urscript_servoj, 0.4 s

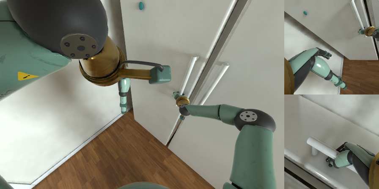R joints 119 33 30 95 13 50 -126, 578 -290 984, 58 -73 -36, 79 62 1, 0, tips 11 42 101, 18 39 104, 4 31 99. L joints 155 16 87 81 116 99 -114, 332 26 1238, -1 1 -100, -100 0 0, 81, tips 13 10 103, 18 -89 104, 3 -89 105. Torso joints 678. Camera 142 -14 1422, 72 -2 -70, -4 -100 -1
servoj([2.0847, 0.5829, 0.5167, 1.6583, 0.2344, 0.8692, -2.2050]) # right
rq_move(255) # right
set_thumb([0.011, 0.042, 0.101]) # right
set_index([0.018, 0.039, 0.104]) # right
set_middle([0.004, 0.031, 0.099]) # right
servoj([2.7005, 0.2875, 1.5160, 1.4119, 2.0163, 1.7228, -1.9942]) # left
rq_move(0) # left
set_thumb([0.013, 0.010, 0.103]) # left
set_index([0.018, -0.089, 0.104]) # left
set_middle([0.003, -0.089, 0.105]) # left
set_torso([0.678])

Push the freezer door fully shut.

servoj([2.1003, 0.5563, 0.5232, 1.7054, 0.2616, 0.9215, -2.2105]) # right
set_thumb([0.016, 0.061, 0.090]) # right
set_index([0.015, 0.022, 0.095]) # right
set_middle([0.004, 0.030, 0.100]) # right
servoj([2.7134, 0.3284, 1.5220, 1.4503, 2.0233, 1.7288, -1.9876]) # left
